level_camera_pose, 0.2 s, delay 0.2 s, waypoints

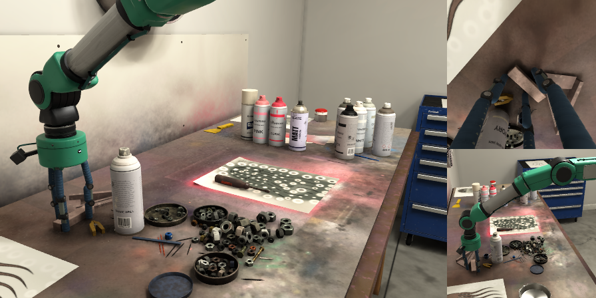R -350 415 802, 0 100 0, -89 0 45, 63. Camera 433, 0 29 96, 100 -1 0
R413604451500600500411500545063

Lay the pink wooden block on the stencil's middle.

R413604451500600500411500545028
